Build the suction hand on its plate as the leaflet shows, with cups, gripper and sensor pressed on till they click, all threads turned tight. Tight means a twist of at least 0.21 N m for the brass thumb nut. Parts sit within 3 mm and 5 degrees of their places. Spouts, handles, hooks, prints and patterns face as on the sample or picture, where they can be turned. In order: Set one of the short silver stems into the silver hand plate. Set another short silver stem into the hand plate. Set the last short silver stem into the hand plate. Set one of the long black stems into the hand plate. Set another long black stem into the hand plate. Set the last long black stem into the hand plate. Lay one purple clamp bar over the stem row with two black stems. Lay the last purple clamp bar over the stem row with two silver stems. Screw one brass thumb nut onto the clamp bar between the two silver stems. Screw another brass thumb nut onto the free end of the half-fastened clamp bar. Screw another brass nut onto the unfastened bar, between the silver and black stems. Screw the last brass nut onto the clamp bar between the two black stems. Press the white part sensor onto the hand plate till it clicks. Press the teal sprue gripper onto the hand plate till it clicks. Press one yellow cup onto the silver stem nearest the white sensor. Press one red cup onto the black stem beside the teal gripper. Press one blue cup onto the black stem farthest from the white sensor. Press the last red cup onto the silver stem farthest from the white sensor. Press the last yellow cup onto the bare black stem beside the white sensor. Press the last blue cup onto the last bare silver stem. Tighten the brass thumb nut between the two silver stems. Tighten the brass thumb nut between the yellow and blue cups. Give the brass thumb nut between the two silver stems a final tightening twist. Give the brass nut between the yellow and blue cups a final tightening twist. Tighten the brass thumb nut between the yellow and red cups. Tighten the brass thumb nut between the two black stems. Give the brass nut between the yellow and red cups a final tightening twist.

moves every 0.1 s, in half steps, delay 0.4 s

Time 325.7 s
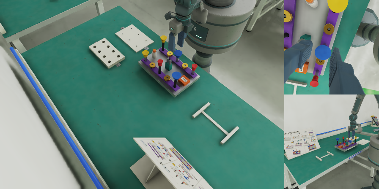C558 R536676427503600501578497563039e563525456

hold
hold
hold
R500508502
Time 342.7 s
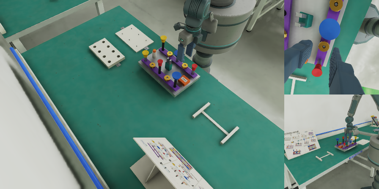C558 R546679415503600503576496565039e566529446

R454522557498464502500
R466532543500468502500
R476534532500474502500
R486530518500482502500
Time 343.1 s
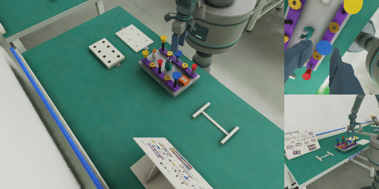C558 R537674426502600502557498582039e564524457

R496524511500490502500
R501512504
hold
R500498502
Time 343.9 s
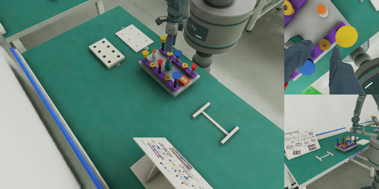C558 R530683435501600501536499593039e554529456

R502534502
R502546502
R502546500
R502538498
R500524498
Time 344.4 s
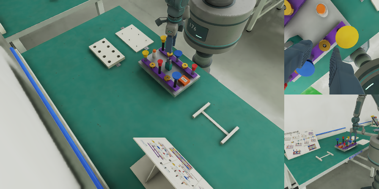C558 R530684435500600501536499593039e552530455

R500514498
R500506498
R502502500500500500483
hold
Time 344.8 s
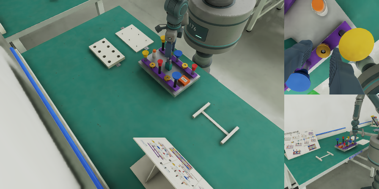C558 R530694434501600501536498593039e546536449

hold
R500496500500504500500
R502496502500508500500
R502496502500510500500
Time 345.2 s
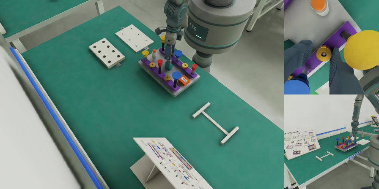C558 R530696434501600501536499593039e545538447

R503496504500510500500
R503496504500508500490
hold
hold
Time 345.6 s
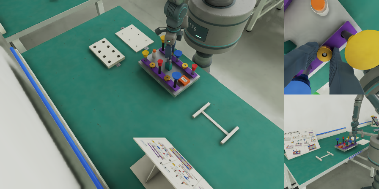C558 R530696433501600501538498592028e545538447

hold
hold
R504496501500512500500
R506496501500522500500
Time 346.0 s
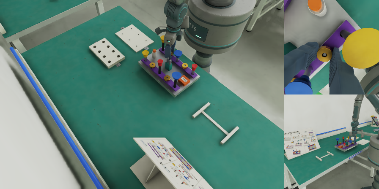C558 R530696433501600502542498591028e545538447

R506496501498528500500
R502498502500500500500
R500498502
hold
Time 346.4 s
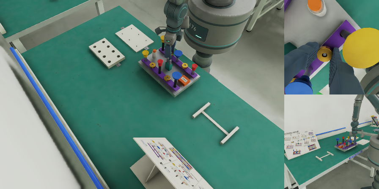C558 R530696433501600502544498590027e545538447

hold
hold
hold
R502498502500504500500
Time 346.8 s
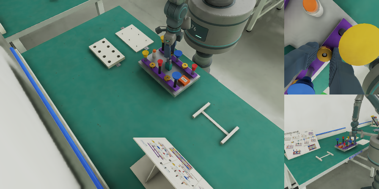C558 R530696433501600502548498588027e545539447

R502498502500508500500
R502498502500514500500
R504498499500516500500
hold
R502498502
R502498502500504500500
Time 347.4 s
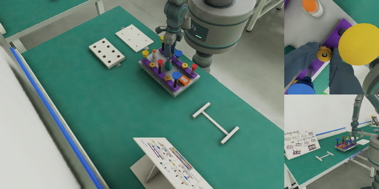C558 R530696433501600502550498587027e545539447

hold
hold
R502498502500504500512
hold
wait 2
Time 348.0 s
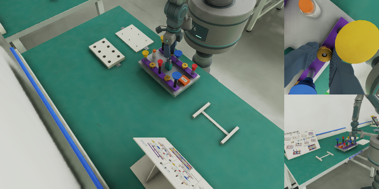C558 R530696433501600502554498584027e545539447

hold
hold
R503498504
hold
R503498504
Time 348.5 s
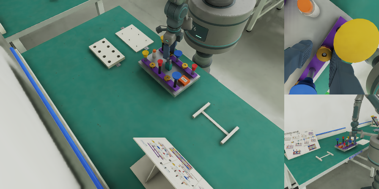C558 R530696433501600502556498583039e545539446

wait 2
R500486502
R500474502
R500460500
R495452495500502500500
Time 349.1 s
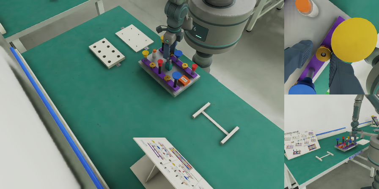C558 R530696434501600502556498583039e545538447

R479448479500508500500
R458452462502514498500
R439464444504518497500
R428474436504518497500
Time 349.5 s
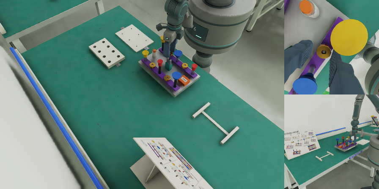C558 R530692434501600502556498583039e548535449

R432488437502518498500
R442496448502516498500
R460504463500514500500
R477506479500510500500
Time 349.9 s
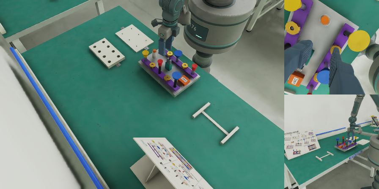C558 R523683427502600503563496578039e551532452

R491504493
hold
hold
hold
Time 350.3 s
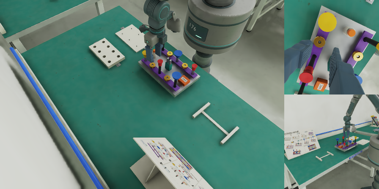C558 R510682416504600504571494570039e546537448

R502498500
hold
R504498499
hold
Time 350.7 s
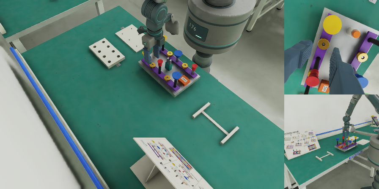C558 R509683415505600504572494569039e545538447

hold
hold
R500506502
R498516502
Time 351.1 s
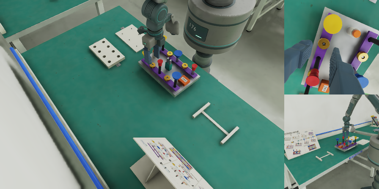C558 R509683414504600504572494569039e545538447

R498534502
R498546502
R498548502
R498538500
R498524500
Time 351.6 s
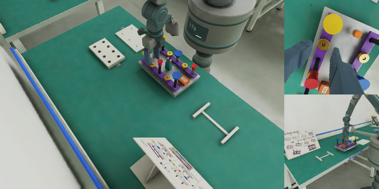C558 R509685414504600504572494569039e544539446

R498514498
hold
R502500502500500500483
R502498502500502500500
